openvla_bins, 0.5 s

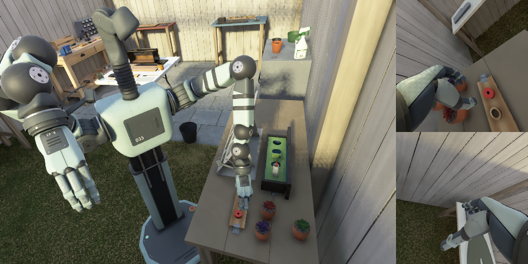R -207 96 412, 12 79 60, 53 46 -71, 81, tips 13 -10 103, 18 89 104, 3 90 105, -11 90 102. L 168 266 837, 10 79 60, -4 -60 80, 44, tips 13 -11 104, 20 -67 105, 5 -67 105, -8 -34 56. Base. Camera 1693, -12 -79 -60

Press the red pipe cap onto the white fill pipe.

128 129 128 128 128 128 255 128 128 128 128 128 128 128 128 128 128 128 128 122 155 149 128 124 125 140 128 128 128 128 128 128 128 128 128 128 128 128 128 128 128
